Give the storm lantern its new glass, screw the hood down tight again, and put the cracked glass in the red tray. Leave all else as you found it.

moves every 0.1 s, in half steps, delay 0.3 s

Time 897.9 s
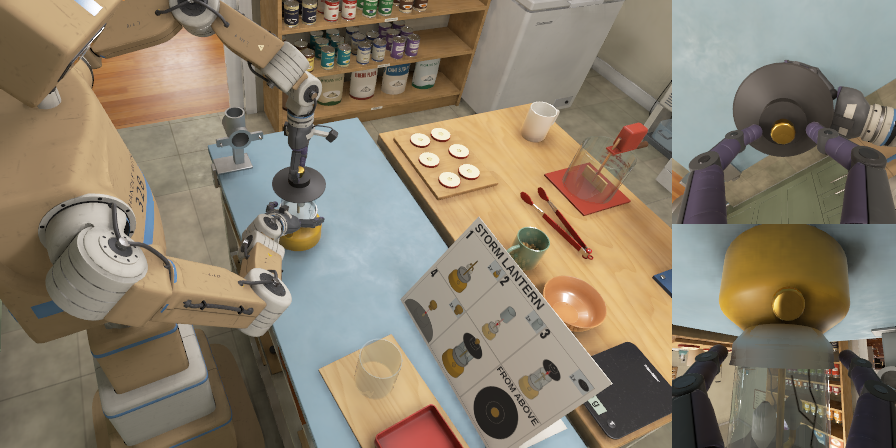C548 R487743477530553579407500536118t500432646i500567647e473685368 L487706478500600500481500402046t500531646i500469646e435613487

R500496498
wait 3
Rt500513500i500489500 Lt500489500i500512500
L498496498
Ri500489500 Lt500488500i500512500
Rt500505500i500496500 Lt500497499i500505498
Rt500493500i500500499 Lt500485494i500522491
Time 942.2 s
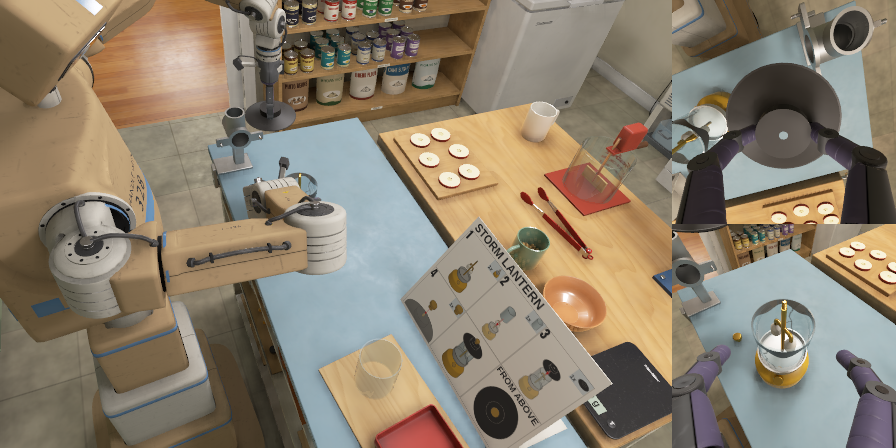C548 R484712462521564574596500472112t500435646i500564646e496639367 L466695526500600500491500600048t500532646i500468646e413609521

R502508510
R506520523
R509528533
R510530535
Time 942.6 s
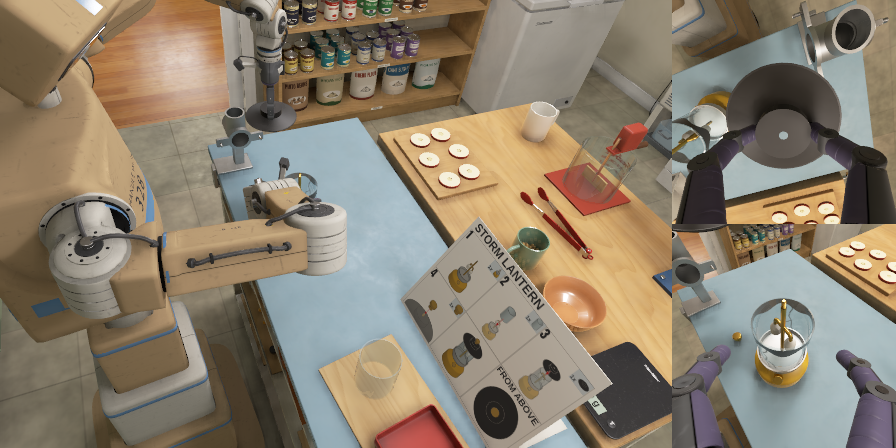C548 R484712462521564574596500472112t500435646i500564646e496639367 L466695525500600500491500600048t500532646i500468646e413609521

R510528535
R507526531
R506524527
R506520523
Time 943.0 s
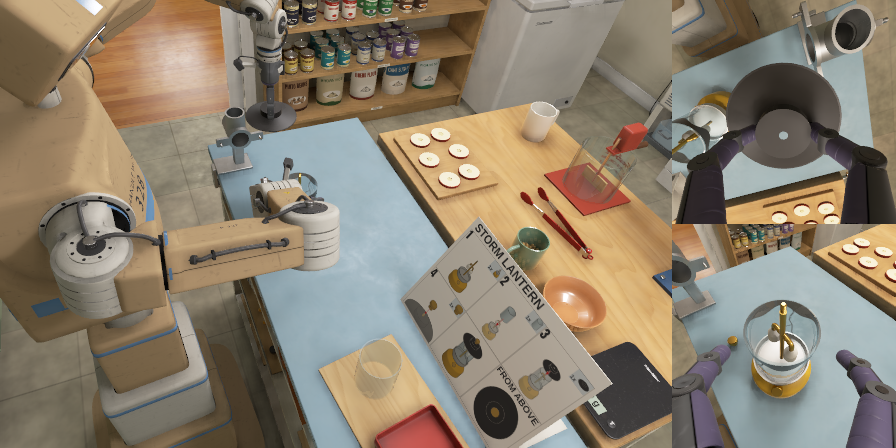C548 R486718469521564574596500472112t500435646i500564646e493644372 L466695525500600500491500600048t500532646i500468646e413609521

R504510512
hold
R499498496
hold
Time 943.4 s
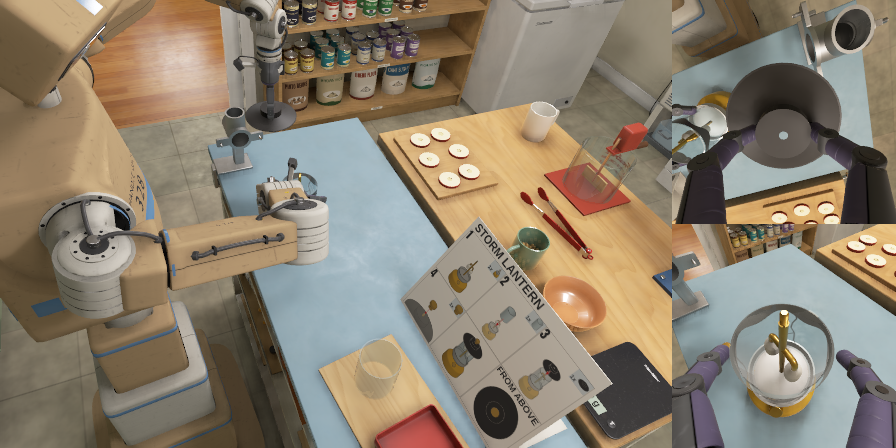C548 R488723476521564574596500472112t500435646i500564646e490648378 L466695525500600500491500600048t500532646i500468646e413609521

Rt500505500i500494500
Rt500511500i500488500
Rt500511500i500488500
Rt500508499i500488500
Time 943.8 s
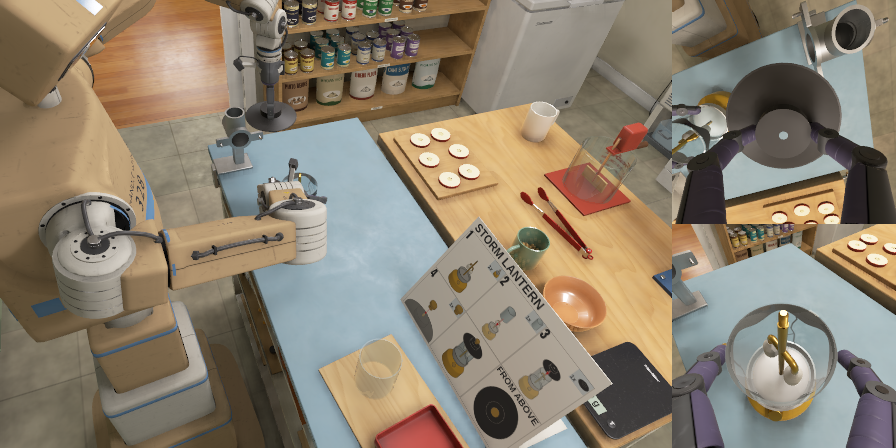C548 R488725477521564574596500472112t500435646i500564646e489649378 L466695525500600500491500600048t500532646i500468646e413609521

Rt500505499i500495500
Rt500493500i500499500
Rt500500501i500489500
Rt500508502i500479499
